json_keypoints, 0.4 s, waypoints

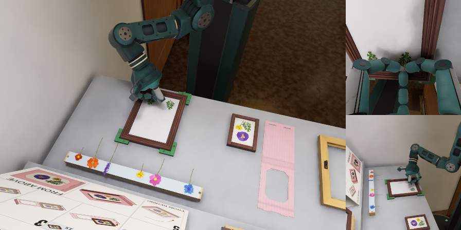R 323 -14 13, -10 11 -99, -24 -97 -9, 11, tips 0 -15 135, 12 7 135, -11 6 135. Base. Camera 718 349 714, -45 -31 -84, -58 81 0
{"arm": {"points": [334.4, -27.3, 131.9, 326.3, 1.5, 14.6, 318.7, -28.6, 11.9], "thumb": [0.0, -15.2, 135.2], "index": [11.7, 6.8, 134.6], "middle": [-11.2, 6.5, 134.7]}, "base": [0.0, 0.0, 0.000]}

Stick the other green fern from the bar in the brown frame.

{"arm": {"points": [335.4, -27.2, 121.9, 326.8, 3.4, 4.9, 318.3, -30.1, 1.9], "thumb": [0.0, -16.1, 136.3], "index": [14.1, 8.0, 135.9], "middle": [-13.5, 7.6, 135.9]}, "base": [0.0, 0.0, -0.001]}
